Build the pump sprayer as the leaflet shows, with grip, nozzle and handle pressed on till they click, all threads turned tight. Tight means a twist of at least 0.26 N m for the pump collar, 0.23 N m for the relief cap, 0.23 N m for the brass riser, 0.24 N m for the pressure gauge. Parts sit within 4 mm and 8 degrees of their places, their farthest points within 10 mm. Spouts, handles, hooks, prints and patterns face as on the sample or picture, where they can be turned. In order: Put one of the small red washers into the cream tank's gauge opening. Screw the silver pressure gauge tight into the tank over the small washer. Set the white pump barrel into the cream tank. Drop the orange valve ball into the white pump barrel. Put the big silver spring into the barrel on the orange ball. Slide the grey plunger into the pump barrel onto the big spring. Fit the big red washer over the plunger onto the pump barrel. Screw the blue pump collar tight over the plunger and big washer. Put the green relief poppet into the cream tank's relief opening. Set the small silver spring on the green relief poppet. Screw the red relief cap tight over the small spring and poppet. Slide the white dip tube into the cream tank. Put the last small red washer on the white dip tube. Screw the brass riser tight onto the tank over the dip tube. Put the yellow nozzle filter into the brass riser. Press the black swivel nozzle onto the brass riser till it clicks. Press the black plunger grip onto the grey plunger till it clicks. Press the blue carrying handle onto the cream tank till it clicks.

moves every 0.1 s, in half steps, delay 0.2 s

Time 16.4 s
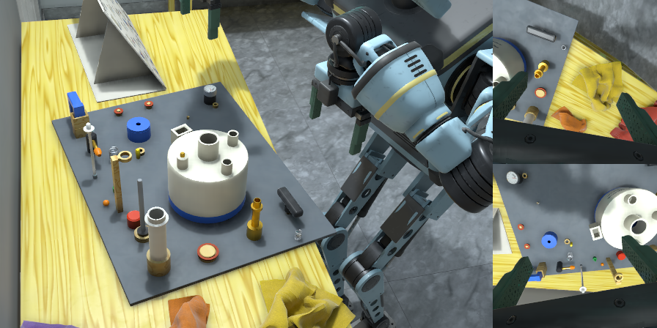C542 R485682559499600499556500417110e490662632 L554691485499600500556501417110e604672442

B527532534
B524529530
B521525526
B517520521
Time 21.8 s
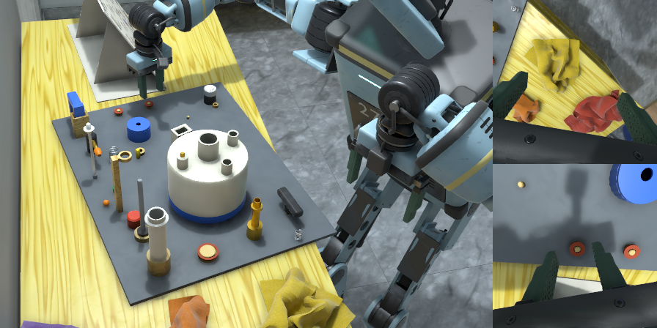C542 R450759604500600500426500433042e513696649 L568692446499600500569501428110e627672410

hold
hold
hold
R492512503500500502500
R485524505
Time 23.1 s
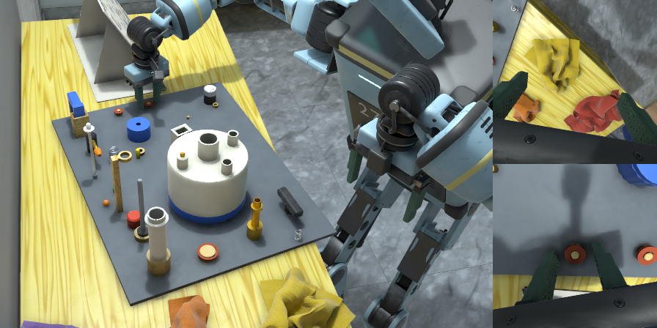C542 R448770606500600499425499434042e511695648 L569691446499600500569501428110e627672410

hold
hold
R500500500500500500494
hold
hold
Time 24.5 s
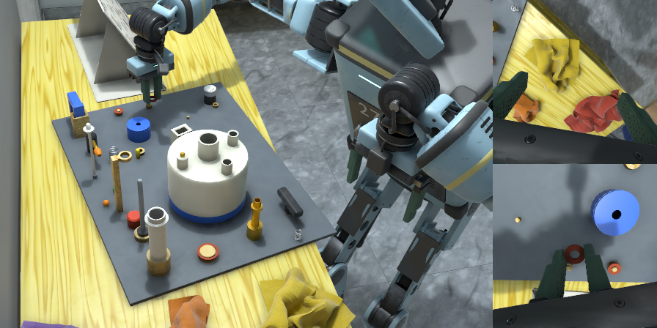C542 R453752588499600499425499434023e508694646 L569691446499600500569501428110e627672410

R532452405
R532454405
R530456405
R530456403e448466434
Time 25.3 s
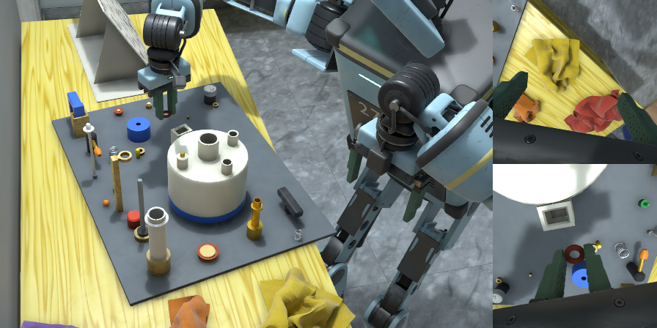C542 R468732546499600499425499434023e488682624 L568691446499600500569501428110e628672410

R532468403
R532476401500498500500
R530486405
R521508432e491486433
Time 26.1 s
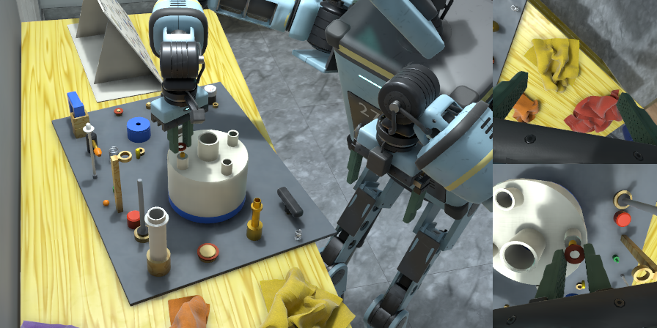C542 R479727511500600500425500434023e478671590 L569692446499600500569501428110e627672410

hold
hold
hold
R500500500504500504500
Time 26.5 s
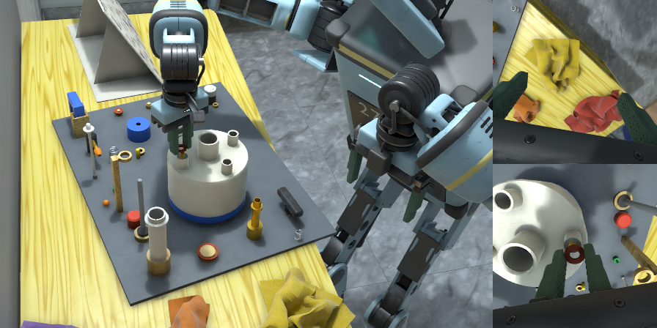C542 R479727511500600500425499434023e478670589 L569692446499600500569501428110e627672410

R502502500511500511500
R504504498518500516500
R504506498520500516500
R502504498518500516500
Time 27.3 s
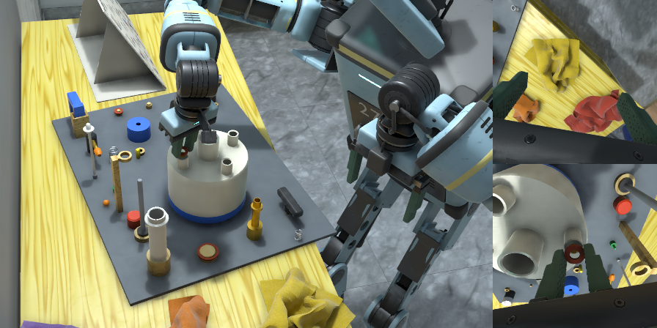C542 R480728511484597516425499434023e478667579 L569691446499600500569501428110e627672410

R498502502485500486500
R500506500478500480500
R500508500480502482500
R500510500485500488500
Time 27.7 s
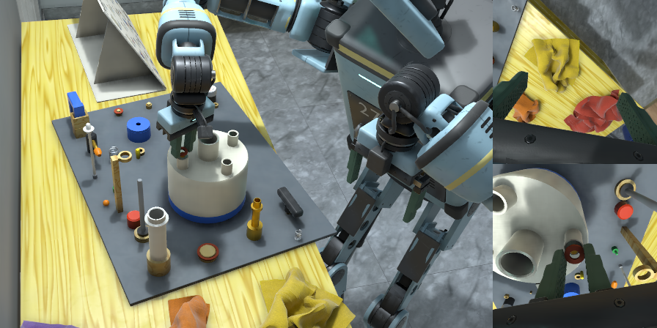C542 R479729511492599509425500434023e478669583 L569691446499600500569501428110e627672410

R502512498491500493500
hold
R500502500
hold
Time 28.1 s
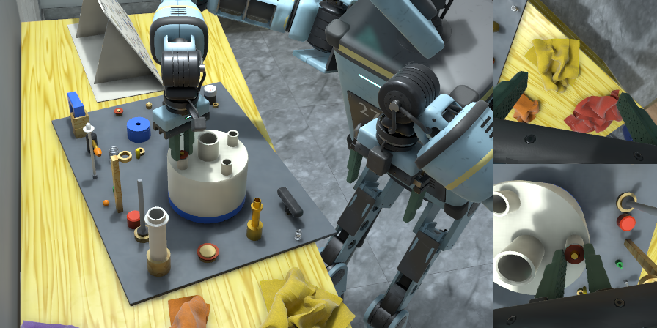C542 R480731511500600499425499434023e477673590 L569691446499600500569501428110e627672410

hold
R500500500500500500510
R500500500500500500509
hold
R500490500
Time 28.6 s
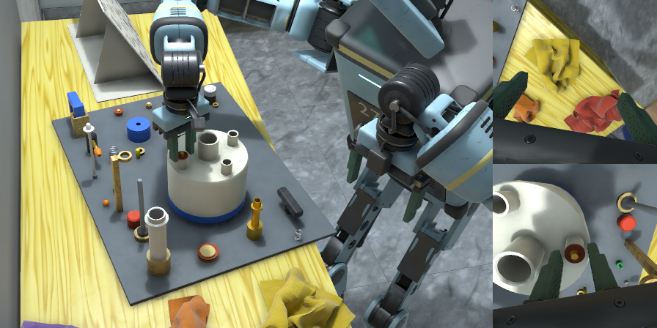C542 R480731511500600499425499434033e477673590 L569691446499600500569501428110e627672410

R500478502
R502464518
R506456543
R507470571
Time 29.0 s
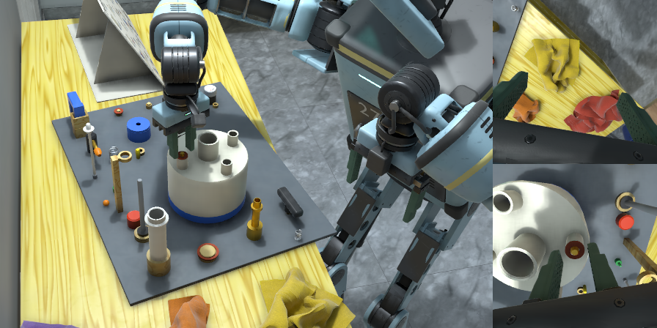C542 R480728512500600499425499434032e478672590 L568691446499600500569501428110e627672410

R509494593500500500522
R512512602
R512520602
R512524600
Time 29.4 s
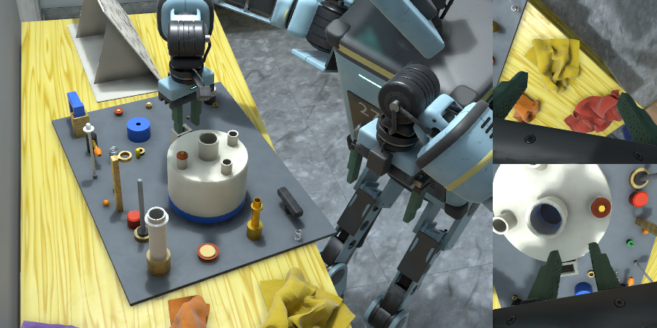C542 R481724529500600498425499434042e480673605 L569691446499600500569501428110e627672410

R512528600
R510528598
R510528600
R510528598e576550582
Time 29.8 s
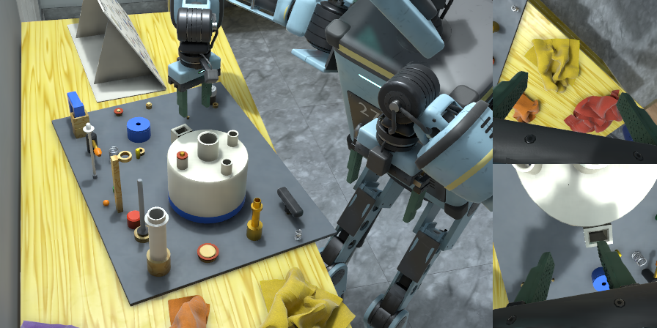C542 R484729551500600498425499434054e489682626 L569691446499600500569501428110e628672410

R510530598e583554575
R510530598e590556567
R510530598
R510534596e601532554
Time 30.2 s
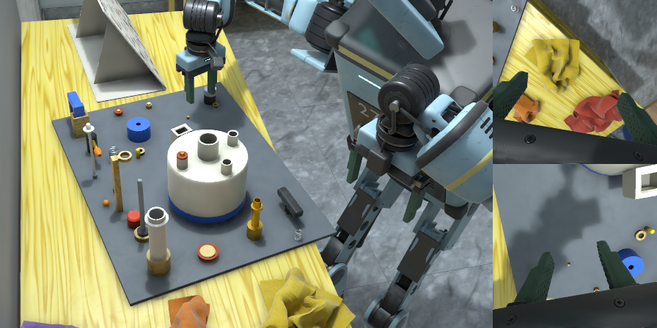C542 R485735573499600499425499434054e506693645 L569691446499600500569501428110e627672410

R510536598e604508549
R510536598e604492543
R511536594e596498528
R509542591e592502521
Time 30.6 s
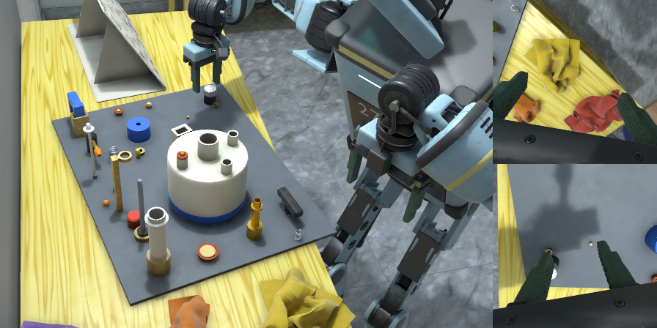C542 R488743595500600499425499434054e529700657 L568692446499600500569501428110e627672410

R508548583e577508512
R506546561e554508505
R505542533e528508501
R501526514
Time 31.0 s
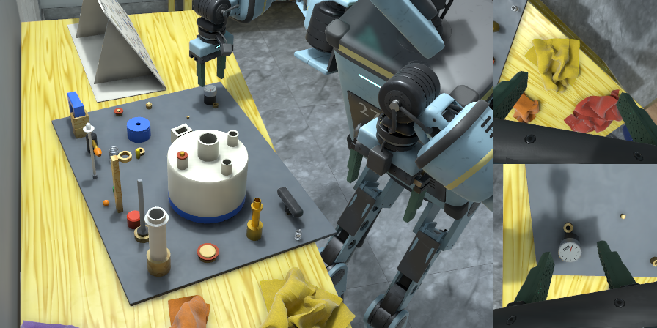C542 R490753614500600499425499434054e549701662 L569691446499600500569501428110e627672410

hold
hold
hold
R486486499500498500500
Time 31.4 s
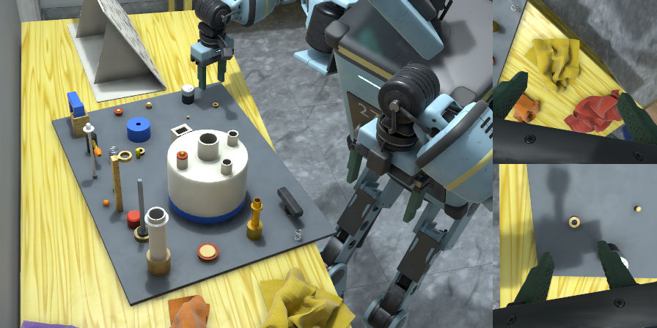C542 R490757617500600499425499434054e553702662 L569691446499600500569501428110e627672410

R468474499
R440482498
R422496498e431498491
R436512500
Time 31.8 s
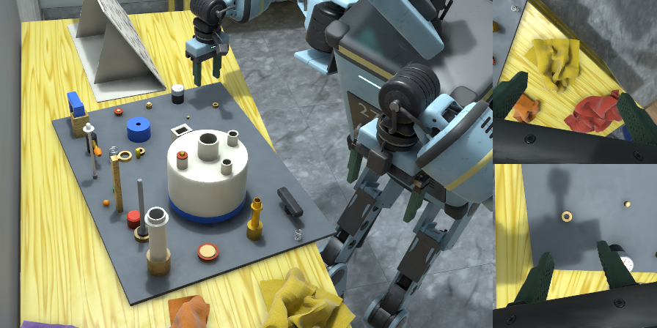C542 R485754617500600499425499434054e550701662 L569691446499600500569501428110e627672410

R464524500502500502500
R488518501
R498506500
R500500500
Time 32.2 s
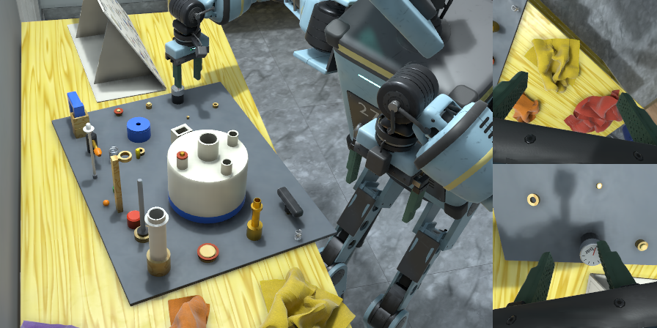C542 R473757616500600500425500434054e538700660 L568692446499600500569501428110e627672410

hold
R498498500
R486490501
R472486499
R470498499
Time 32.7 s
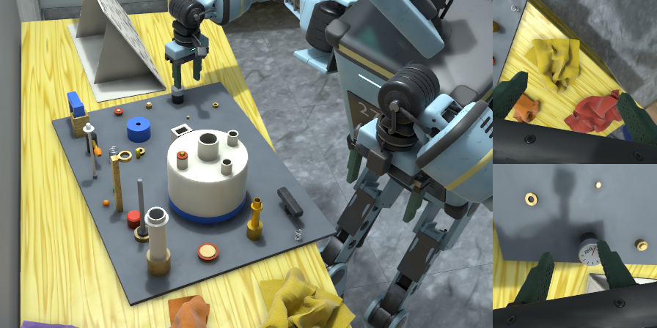C542 R473757616499600500425499434054e538700660 L569691446499600500569501428110e627672410

R474512499
R484512500
hold
hold
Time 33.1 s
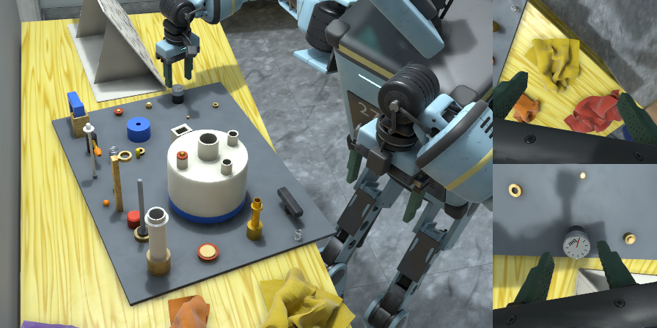C542 R467757616499600500425499434054e533699659 L568691446499600500569501428110e627672410

hold
R500518498e500508498
R502536496498500500500e500510498
R502538498e498506498
R500530500e500502500
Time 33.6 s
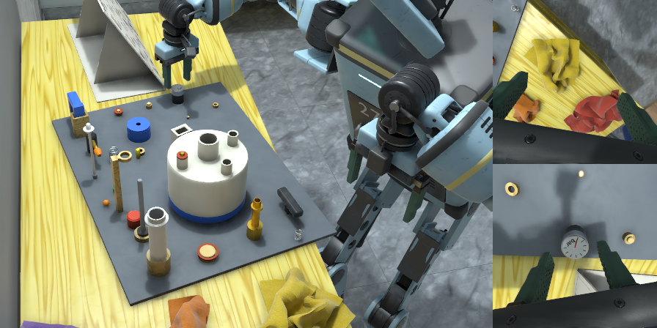C542 R466758616499600500425499434054e532700659 L569691446499600500569501428110e627672410

R500518500
hold
hold
R500500500500502500460
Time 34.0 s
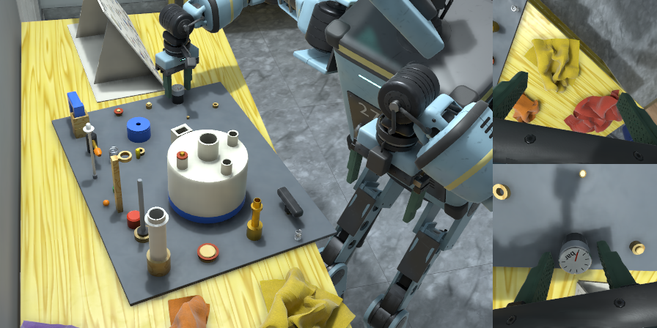C542 R467765616499600499425499434054e532700658 L568692446499600500569501428110e627672410

R500500500500502500460
R500500500500500500460
R500500500500498500464
hold
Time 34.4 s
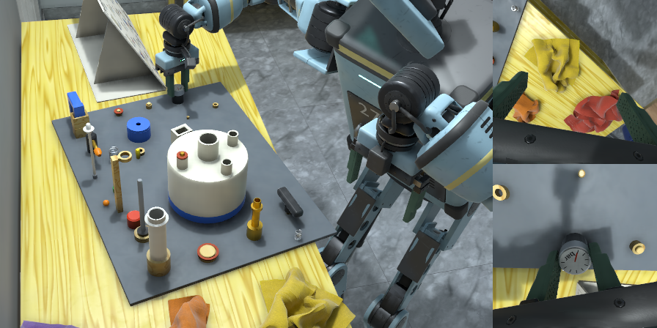C542 R467765616499600499425499434035e532700658 L569691446499600500569501428110e627672410

hold
R500494500
R500484496
R502464482500490500500
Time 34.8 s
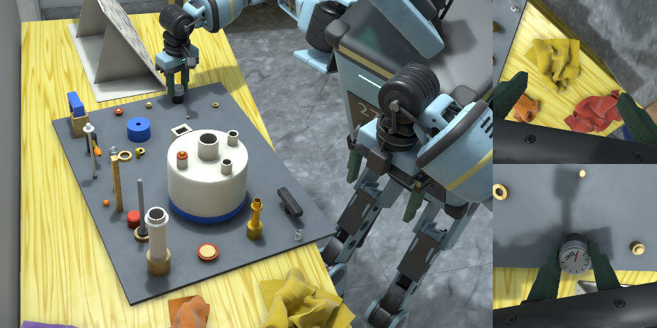C542 R467765616499600499425499434034e532700658 L569691446499600500569501428110e627672410

R504444462500476500500e482494494
R506436438500460498500e467494489
R508438420500450500500e454492481
R509442410500446500500
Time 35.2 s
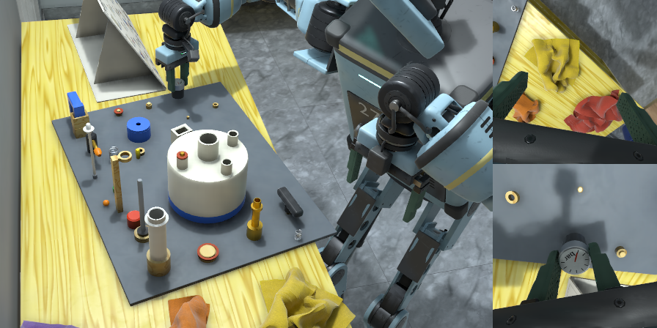C542 R467756610499600499434499425034e530699658 L569691446499600500569501428110e627672410

R509446406500442500500
R512452405500440500500
R510452404500440500500
R510454404500442498500
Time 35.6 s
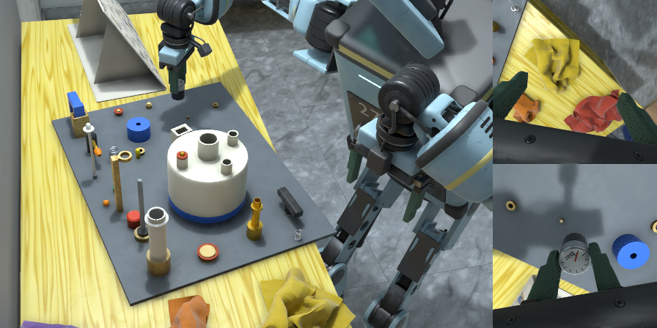C542 R469743590499600499472499404034e519696653 L568691446499600500569501428110e627672410

R510456402500440500500
R510456402498438500500
R510456402498440500500
R510458402500440500500
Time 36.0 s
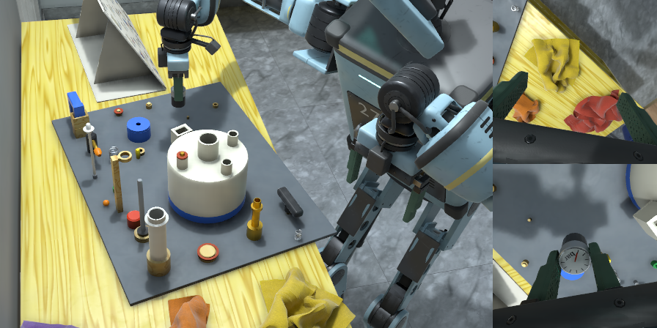C542 R472733569500600500518500402034e503690642 L568691446499600500569501428110e627672410

R510460401500438500500e440462416
R510460401500438500500e449456412 Le500498500
R510462401500438500500
R510466401498438500500
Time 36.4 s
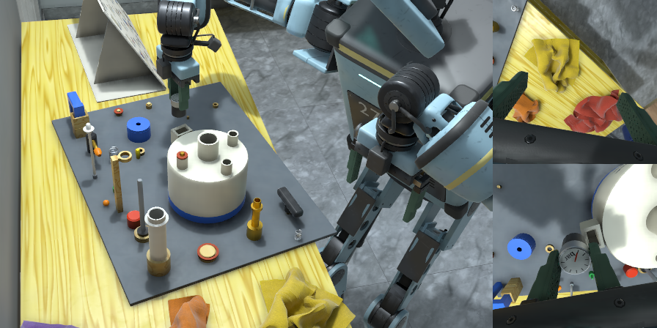C542 R474724547500600500561500421034e489683625 L568691446499600500569501428110e627672410

R510468399498436500500
R510478399500436502500
R510488402500440502500e483478406
R507508432498458500500e492486437
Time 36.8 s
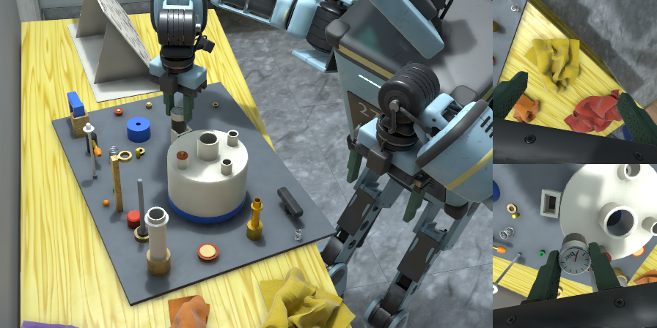C542 R477717525500600500591500458034e480675604 L568691446499600500569501428110e628672410

R504524464498478500500e495502469
R499520488498492500500
hold
hold
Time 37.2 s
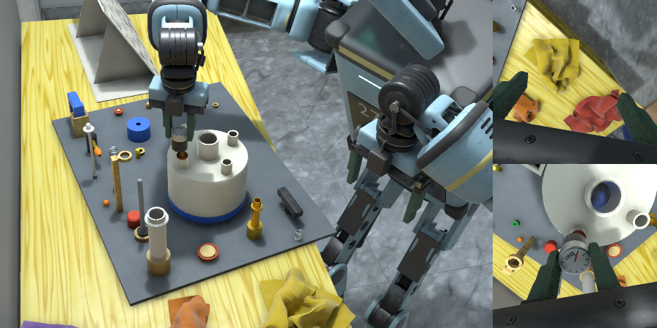C542 R479719512500600500599500484034e478672589 L569692446499600500569501428110e627672410

hold
R502500502
R504502500502500502500
R506504501
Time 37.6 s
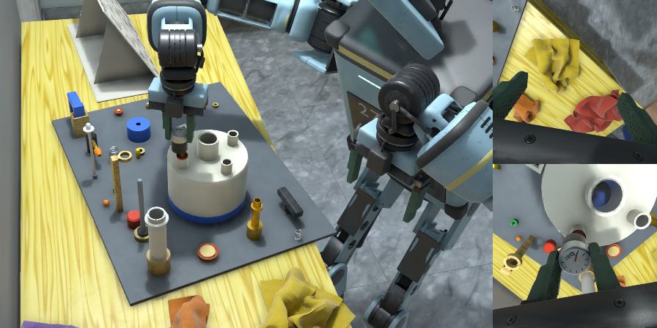C542 R478719511500600500599500484034e477673589 L569691446499600500569501428110e627672410

R506508499
R504510500
R502510500
R500510500
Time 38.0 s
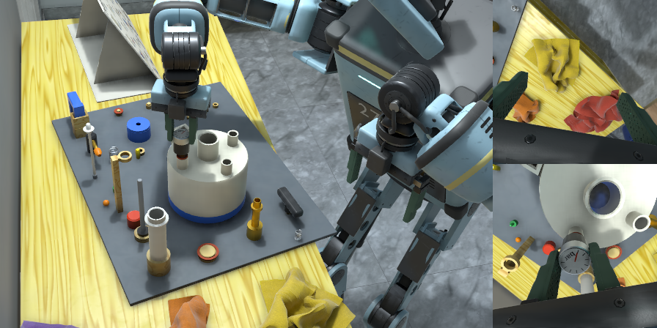C542 R480721511499600501599501485034e477673589 L569691446499600500569501428110e627672410

R500510500
R500510500
R502510500
R502512500
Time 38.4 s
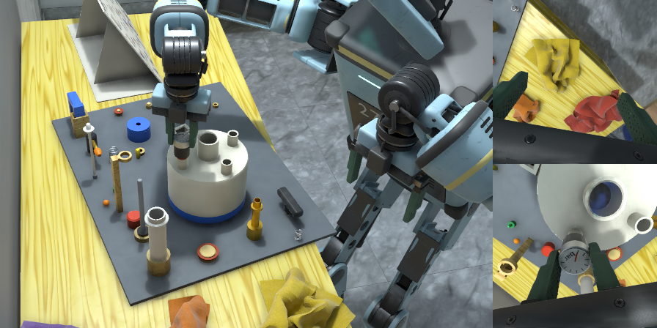C542 R480723511499600500599501484034e477674589 L568691446499600500569501428110e627672410

R500512500
R500510500
R500510500
R500512500
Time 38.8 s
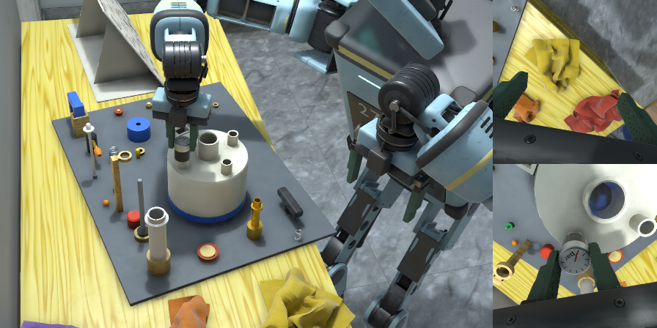C542 R480725511499600501599501484034e477675589 L569691446499600500569501428110e627672410

R500512502
R500510502
hold
R500500500
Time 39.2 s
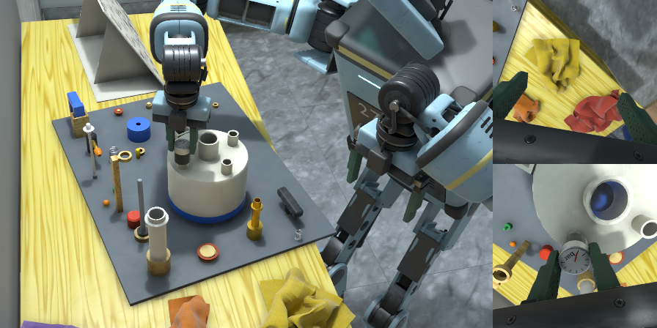C542 R480727511499600500599501485034e477676589 L569691446499600500569501428110e627672410

hold
hold
hold
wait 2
R500502502500546502500 L490510515502498502480e500490502
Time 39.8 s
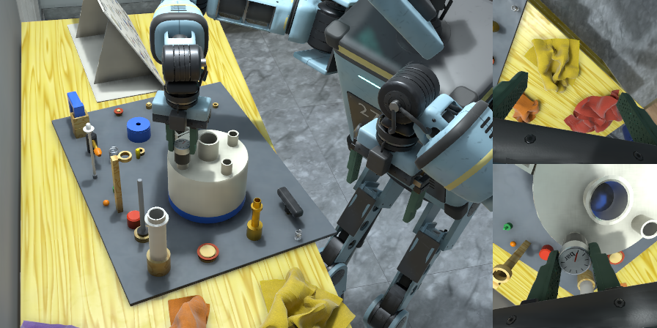C542 R480727511499600500599501485034e477676589 L569691446499600500569501428110e627672410

R500504502500592502500 L478520534505496507500e498484504
R500504502500606502500 L464532555509492509500e489480507
R500506500500608502500 L455542570513490511500e475490510
R500506500500610504500 L448546577513490513500
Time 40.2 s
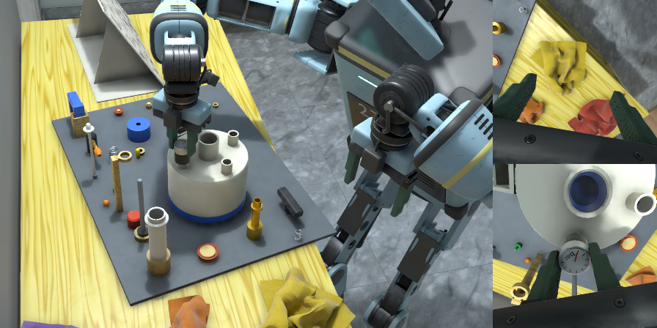C542 R480727511500600500583500444034e477676589 L565695451496600502571505430090e627670410

R500506500502610502500 L446550579513490513500
R500506500502610502500e500494498 L446548579513490515500
R500506500502608502500 L446546579513488515500
R500506500502608502500 L448546577513488515500e444540518
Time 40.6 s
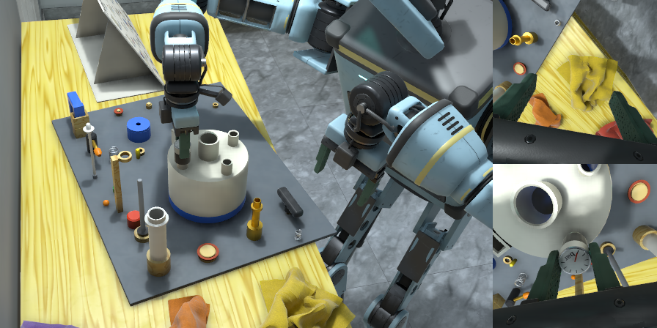C542 R480727511499600500515500401034e477675589 L554705468486598511575518436090e619671412

R498506500502610502500 L446546577512490517500e443542522
R498506500502608502500 L446548577510490517500e447532525
R498506500500608502500 L446548577511490515500
R498506500500608502500 L446546577511490515500
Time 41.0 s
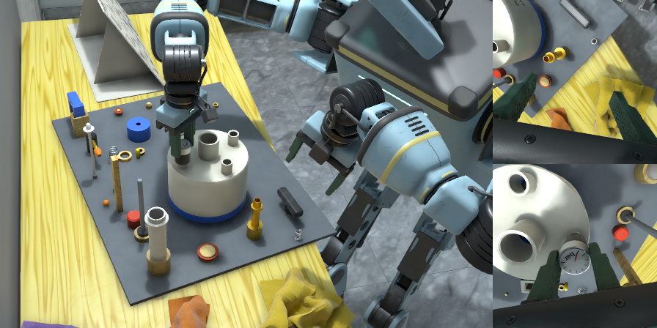C542 R480727511499600500437500422034e477673589 L542715485473595518577532445090e607679416

R498506500500610502500e502492498 L446548577510490517500
R498506500500610502500 L446548575510490517500
R498506500500608502500 L449552569509490515500
R498506500500608502500 L452558559507492513500e460538540
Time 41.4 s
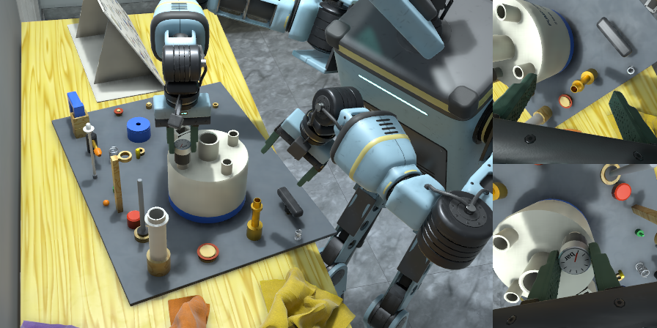C542 R480727511499600500400499494034e478672589 L531726503461589523576545454090e594686424

R498506500500608502500 L459564546505494511500
R498506500502608502500e502490500 L473554525
R498506500502608502500 L485540509
R498506502502608504500 L490526501
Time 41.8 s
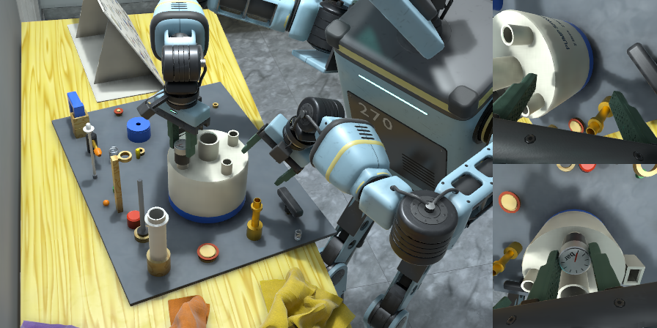C542 R480727511500600500427500569034e478671589 L521739515453585524575553460090e585695433

R498506502502610504500e502490498 L494520499
R498506502502610502500 L496512502
R500506502502610502500
R500504502502608502500e502490496
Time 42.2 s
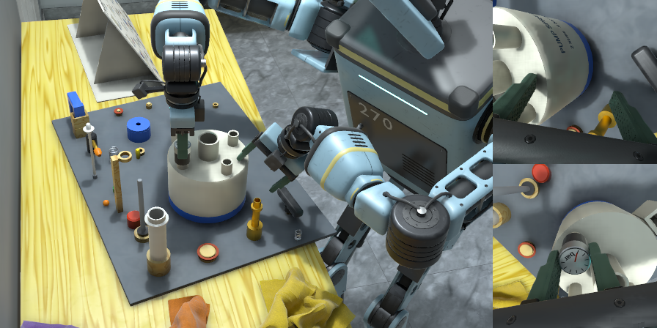C542 R480728511499600500501500600034e478669589 L519744515453585524575553460090e584699435

R500502502502608502500
R500500502502608502500
R500500500500602500510e502490496
R500500500500564500507
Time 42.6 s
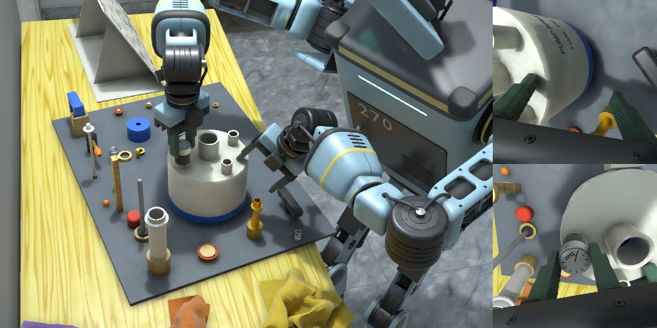C542 R480728512499600500574501567034e479667589 L519744515452585524575553460090e584700435

hold
R500500500
R500500500500492500500
R500500500500454500500
